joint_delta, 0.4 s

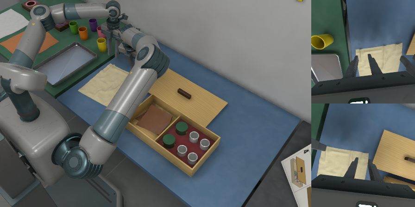R joints 122 3 -120 85 -63 64 60, 647 52 94, 18 2 -98, 17 -98 2, 38. L joints 107 34 -101 80 112 -97 -126, 649 232 93, -17 -2 -98, 15 -99 -1, 38. Torso joints 524. Base. Camera -131 -754 1153, 48 42 -77, 65 -76 -1

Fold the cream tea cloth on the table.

R496534543547493527322501 L529541490585508528732500 T501 B500500500
